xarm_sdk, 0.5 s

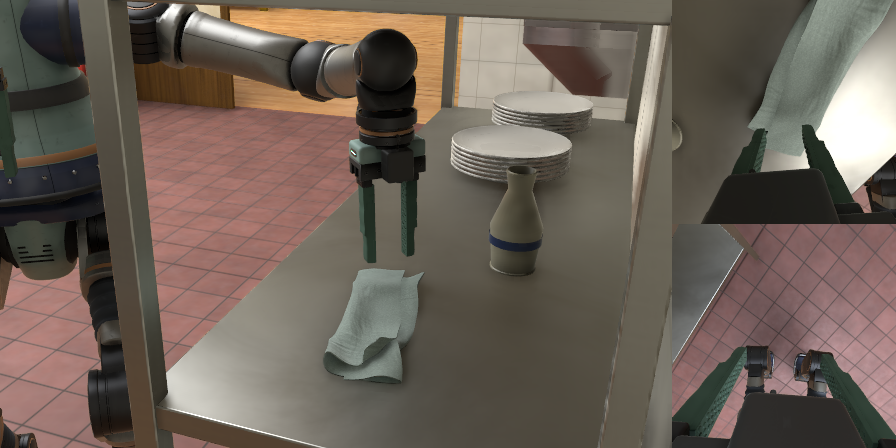R 408 43 172, 0 0 -100, 0 -100 0, 80. L 470 517 57, 1 4 -100, 12 -99 -4, 38. Camera 1262 288 432, -90 19 -38, 20 98 0
right.set_servo_cartesian([408.5, 42.9, 172.4, -180.0, 0.0, 0.0])
right.set_gripper_position(850)
left.set_servo_cartesian([469.5, 517.5, 56.9, -177.7, -1.1, 7.0])
left.set_gripper_position(409)

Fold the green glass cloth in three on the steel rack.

right.set_servo_cartesian([408.4, 43.0, 172.5, -180.0, 0.0, 0.0])
left.set_servo_cartesian([433.5, 533.0, 50.8, -179.8, 0.2, 24.3])
